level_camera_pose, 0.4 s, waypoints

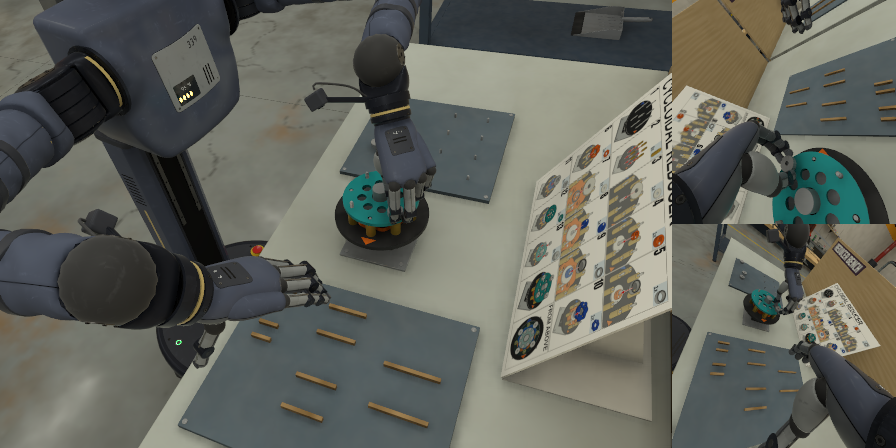R -141 515 330, 0 100 0, 78 0 63, 96, tips 15 -26 115, 21 119 115, 4 121 117, -12 121 113, -28 117 92. L 37 591 576, 0 100 0, -26 0 97, 16, tips 14 -31 125, 24 -63 126, 6 -62 126, -10 -42 57, -22 -41 51. Base. Camera 707, -7 73 68, 100 9 0
R465629333500600500578500563096t500500500i500500500m500500500r500500500l500500500 L509648394500600500474500597016t500500500i500500500m500500500r500500500l500500500 B500500500

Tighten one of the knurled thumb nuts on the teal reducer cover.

L509648394500600501542499591001t501486496i499508498m500507498r499499499
